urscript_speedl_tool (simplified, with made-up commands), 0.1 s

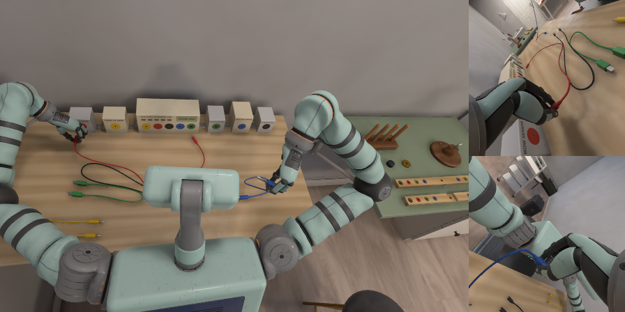R 200 546 305, -25 97 5, -19 0 -98, 9, tips 13 28 104, 18 50 105, 4 50 105. L -390 786 540, 1 100 0, -99 1 -12, 6, tips 13 -29 104, 19 -47 105, 3 -48 105. Base. Camera 1653, 16 81 56, 98 -19 0

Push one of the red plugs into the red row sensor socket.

right: speedl(in_tool([0.000, 0.000, 0.000, 0.00, 0.00, 0.00]), a=5)
right: rq_move(255)
right: set_thumb([0.000, 0.000, 0.000])
right: set_index([0.000, 0.000, 0.000])
right: set_middle([0.000, 0.000, 0.000])
left: speedl(in_tool([-0.038, 0.001, 0.047, -0.03, -0.02, 0.06]), a=5)
left: rq_move(255)
left: set_thumb([0.000, 0.000, 0.000])
left: set_index([0.000, 0.000, 0.000])
left: set_middle([0.000, 0.000, 0.000])
set_base([0.000, 0.000, 0.00])
